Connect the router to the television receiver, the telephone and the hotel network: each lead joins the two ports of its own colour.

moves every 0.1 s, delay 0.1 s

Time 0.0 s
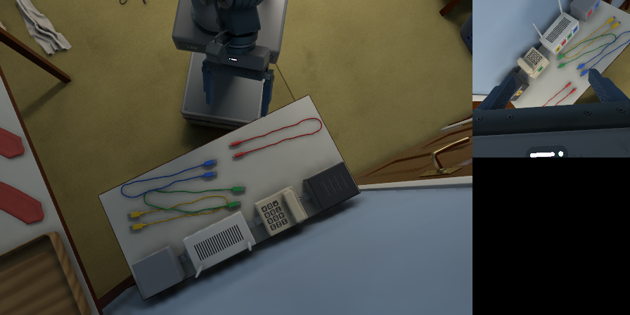C583 R503666297498575434406522527110e474612418

hold
R497500503499500501500
R493500508496499501495
R491505509492498503500
R493514506487497505494
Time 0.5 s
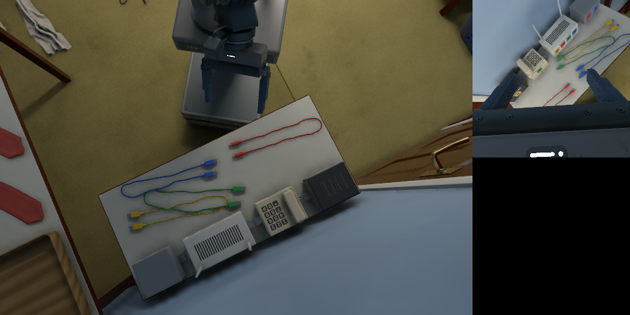C583 R501666299498572431406522525105e473612421

R495526500485494506500
R496534496486489506493
R496542495492485506500
R497547493499483505493
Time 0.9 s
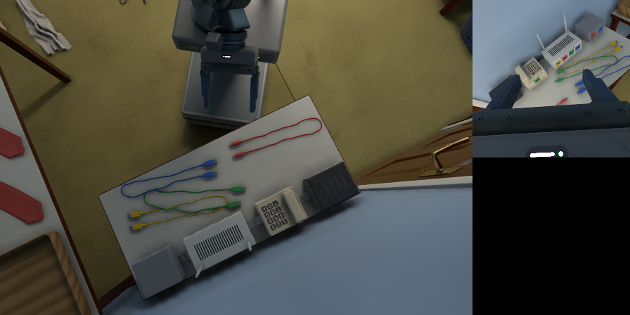C583 R499678299501558418402517511092e477614428

R498547491504483505500
R497545490506483505495
R498544491507483506500
R498543491508484506500e494495450
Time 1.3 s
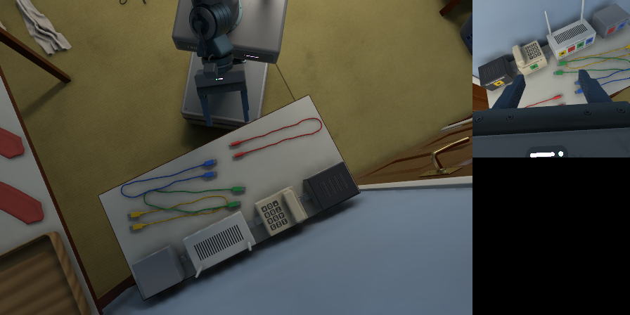C583 R498697296516563424401510487080e479610415

R499543490508484507500e510497448
R499543490507484508500
R498539492506486507500
R497531493504489505500
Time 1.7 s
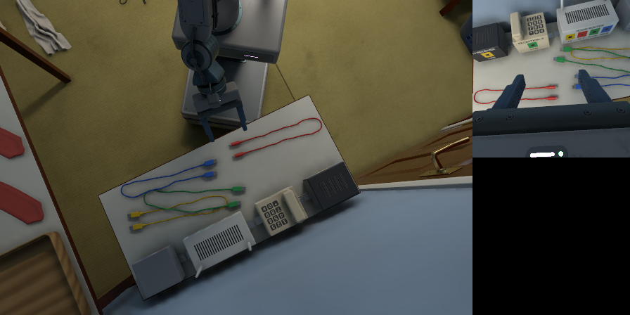C583 R497715292526572436406502465080e483609393

R498520496503493503500
R499509498501497502500
hold
hold
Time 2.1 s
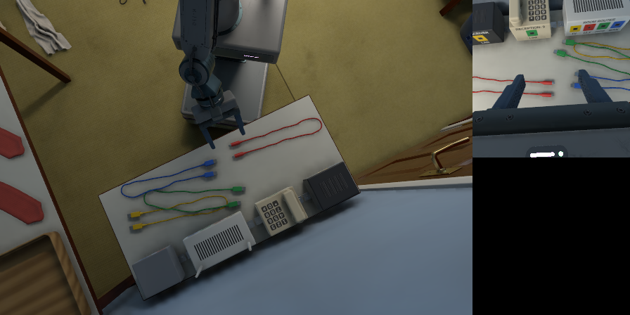C583 R497722290528576441410500457080e489610381

hold
hold
R497504496501494500495
R494510492502488501488
R491515489504484501500
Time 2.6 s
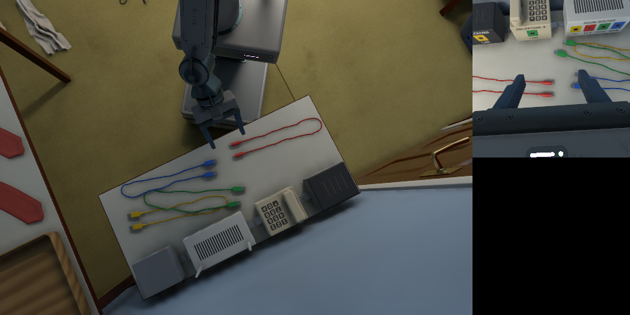C583 R497722290530576442411500454075e490611380

R491517488504482501493
R489518488503480501500
R489519488502480501493
R489518488502480501500
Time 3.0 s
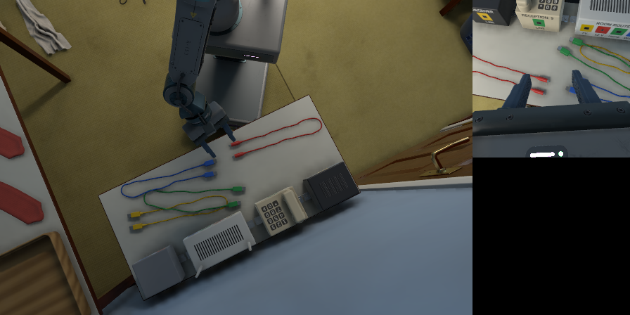C583 R493729285542579455425501433061e494616363

R490518489501480501493
R490518489500480500500
R490518488499480499493
R489518488499480498500e492528462
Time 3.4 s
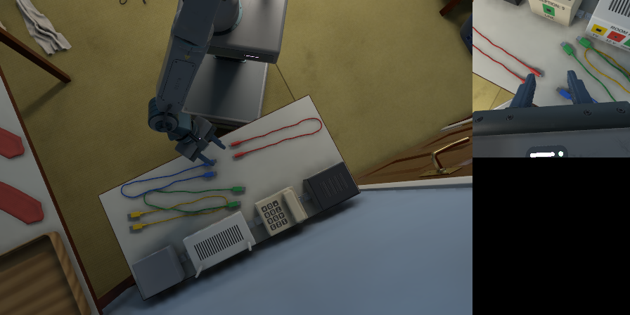C583 R489737280552580470448502415047e493625346

R489519489499480497494
R490519489499481496500
R490518490498481495500
R490518490498481495500
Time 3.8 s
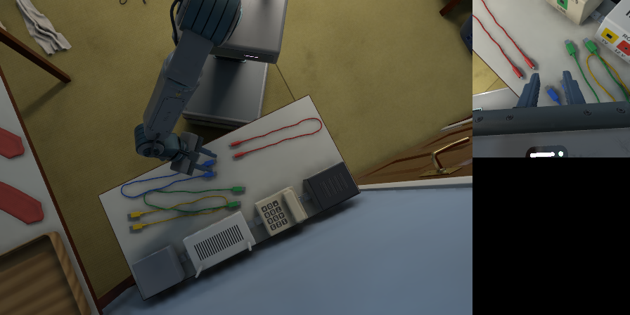C583 R484744275562577485474502403034e489637331

R490519491499481494500
R491519491499481494500
R492519492499482493500
R494518494500485494500
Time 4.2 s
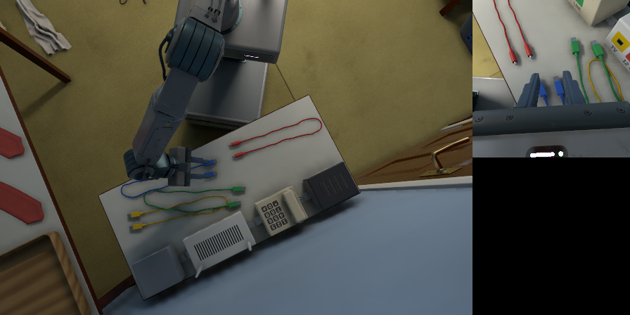C583 R480752271570571502502501400034e481650319

R495516496500489496500
R497510498500494498500
hold
R501500500
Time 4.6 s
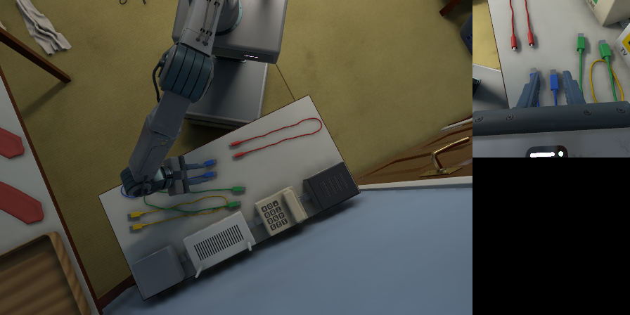C583 R478758269573567514518500402034e476661314

hold
hold
hold
R504511500
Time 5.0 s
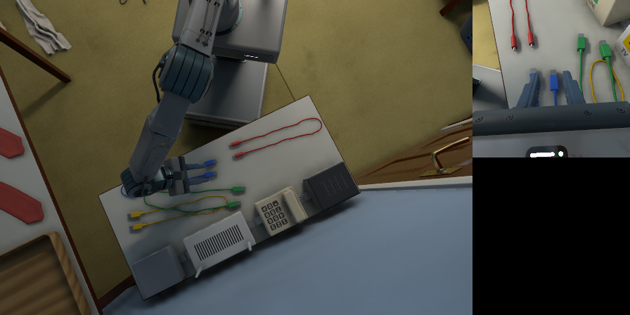C583 R478758269573567514518500402034e476661313

R507521499e505514493
R508525499
R505520499
R502515500
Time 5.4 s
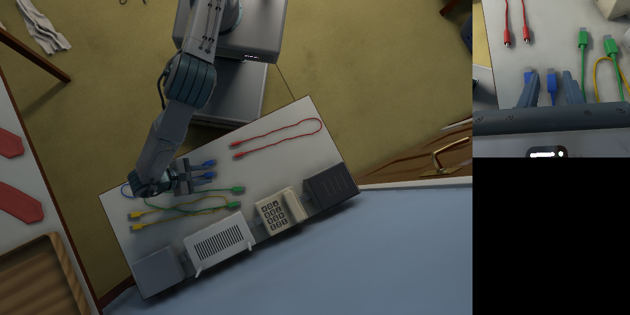C583 R481766269573567514518500402034e477666311

R500511500
R500507500
hold
hold
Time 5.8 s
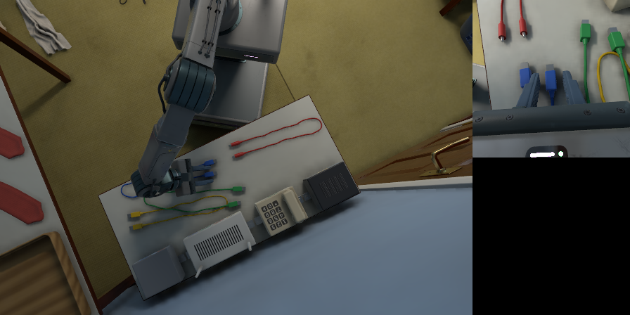C583 R481770269573567514518500402034e477669310

R500499500499500500466
hold
R500500500500500500500
hold
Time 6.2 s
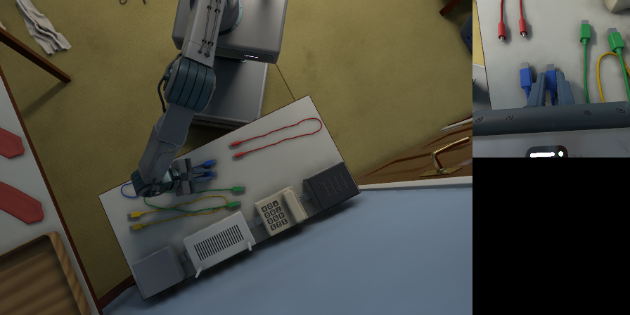C583 R481770269573567513518500402015e477669310

hold
hold
R497490498500504500500
R493481495500508500500
R490477492500513500500
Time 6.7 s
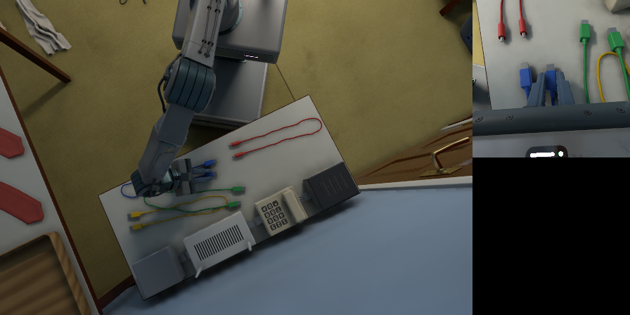C583 R481769269574567512516500401015e477668310

R489480489500517500500
R488483485500520500500
R486484483500521500500
R486487481500521500500
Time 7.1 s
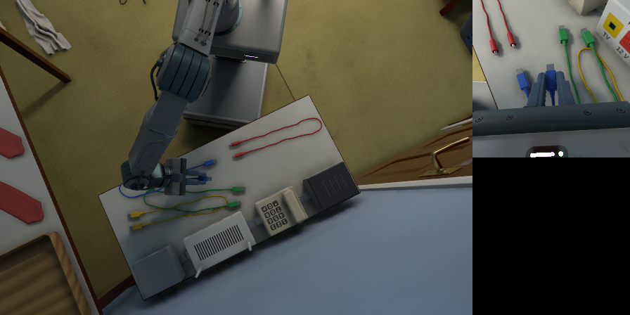C583 R476761264574567496494500400015e475660314

R486489480499520500500
R487492478499520500500
R487494478500520500500
R487496477500520500500e504496502
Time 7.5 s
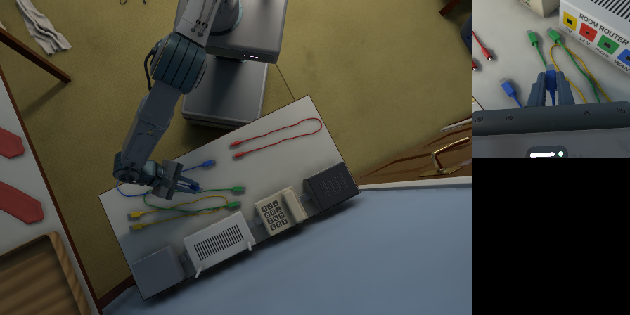C583 R470756256570567474465500406015e473656317

R488497476499520500500
R490500476499521500500
R491503475500521500500
R492506475500520501500
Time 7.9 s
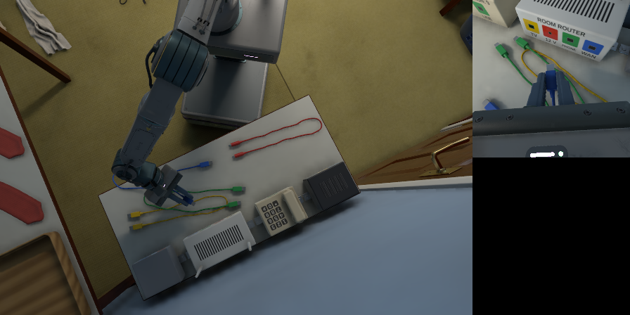C583 R465755246560566455440500420015e474654318

R494508475500520501500
R497511477500520500500
R501512479500520500500
R503513481499517500500
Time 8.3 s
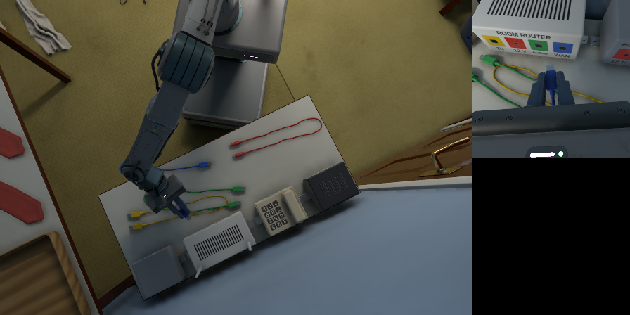C583 R463758236544567440419500441015e477655317

R503512485499513501500
R502508492500507500500
hold
R500500500
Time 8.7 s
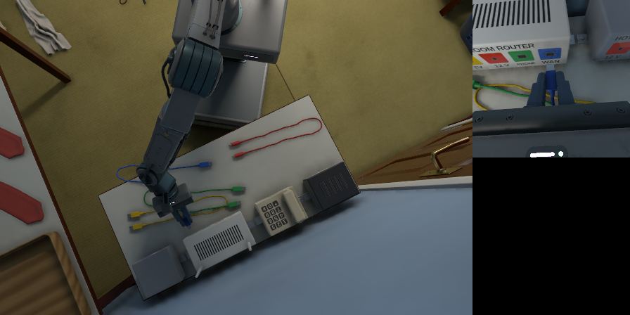C583 R464763230532567433410500457015e481658315

hold
R500500499
R502498496
R503496493500500501500
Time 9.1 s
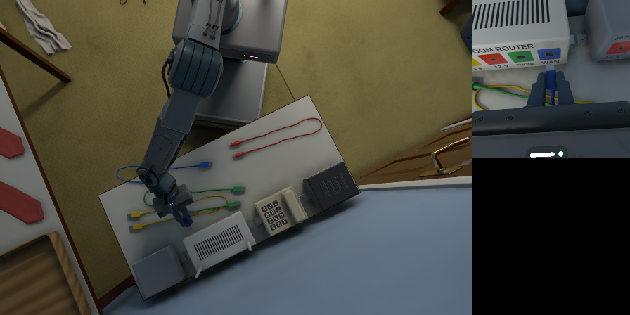C583 R464763230532567433410500457015e481658315

R504497492
R503498494
R502500496
R502500496
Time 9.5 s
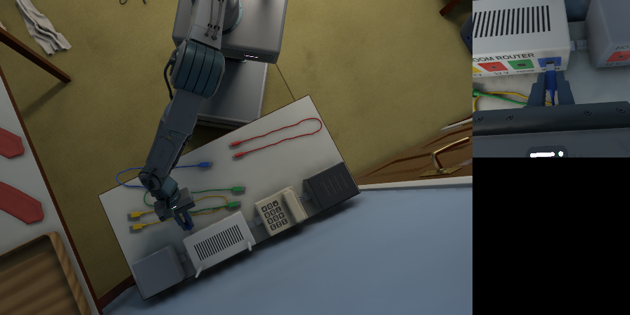C583 R465762227531567433410500457015e482658315

R503500494
R504500493
R504500492
R505501489
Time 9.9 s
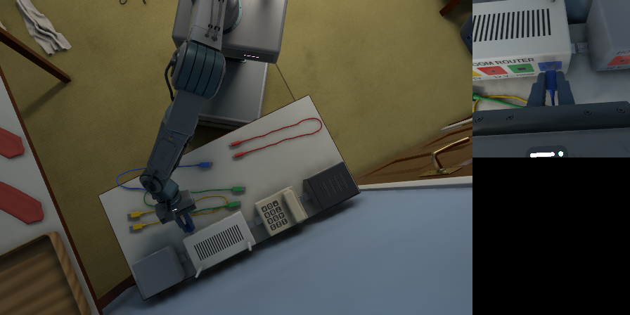C583 R466762225531567433410500457015e482659314

R505501488
R505501487
R506501487
hold
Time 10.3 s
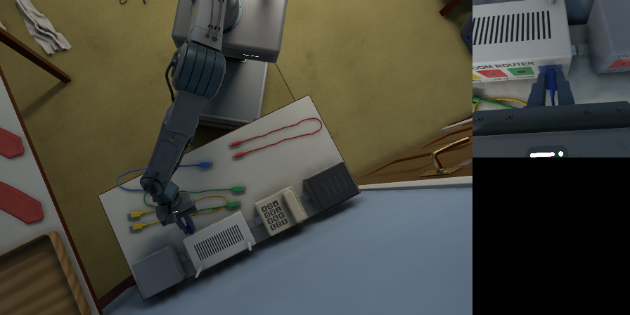C583 R466762224532568434410500457015e483660314

R504501491
R501501497
R500501500
R499500502
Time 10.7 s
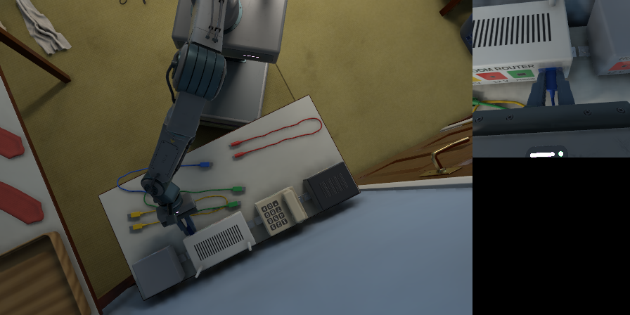C583 R467762223531567433410500457015e483660314

R498500502
R499500502
hold
R499500502
R500500500 B500500500
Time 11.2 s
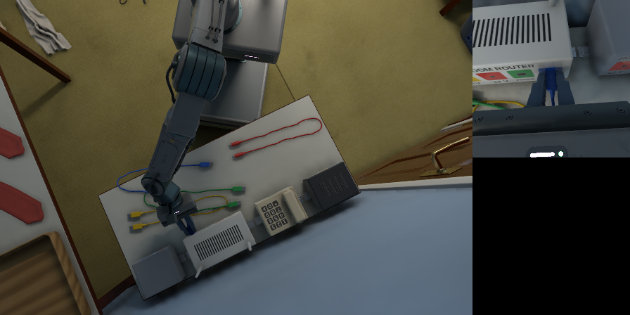C583 R467762223531567433410500457015e483660314

hold
hold
hold
R500500500500500500515
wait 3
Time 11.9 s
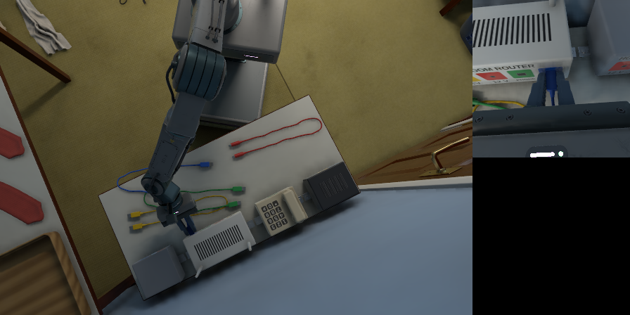C583 R467762223532567433410500457015e483660314

hold
hold
R500499501
R498493508500498500500
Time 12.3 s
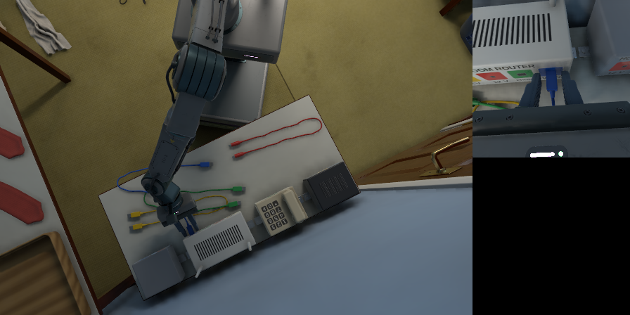C583 R467762223532567433410500457030e483660314

R496485517500495500500
R496481525500489499500
R499482530500484499500
R502485532500480500500
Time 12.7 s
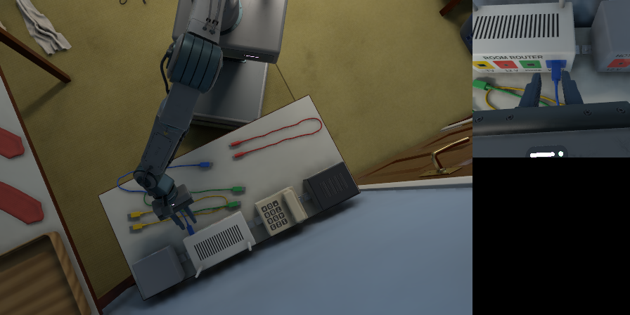C583 R466756231539567436415500448030e481655316

R504486533500479500503
R506488534501479499500
R506491535501479499500
R506493536500479499500
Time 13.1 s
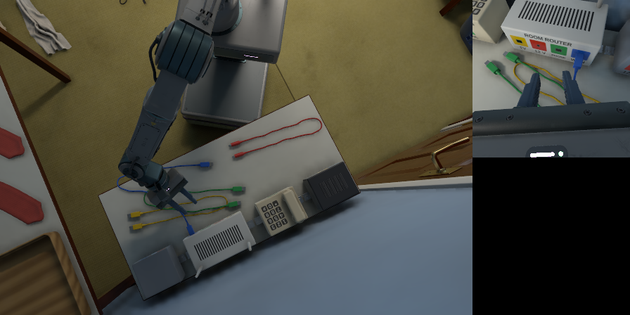C583 R467751243554566448430500428033e477650320

R507495536500479500500
R507497536500479500500
R509499536501479499500
R509503535501479499500
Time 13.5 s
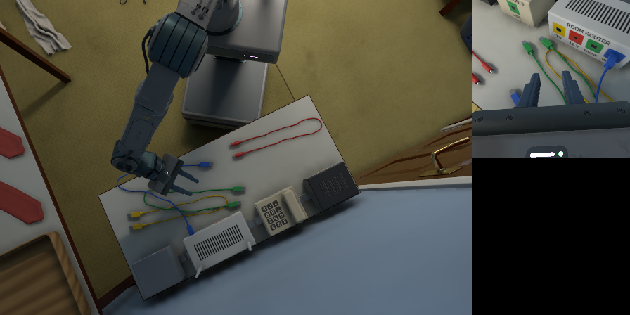C583 R471749259568566468458499409033e474647322

R508507534500479500500e500505497
R507513532500479500500e501509493
R507518528500479499500
R505522520500482499500
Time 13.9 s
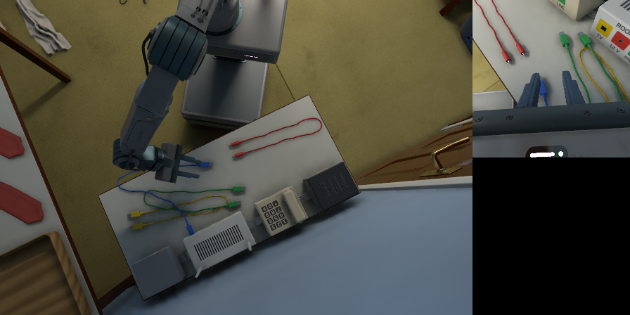C583 R474753273575566489486500401033e474649321

R502523511500486500500
R501516505501492500500
R500507502
hold
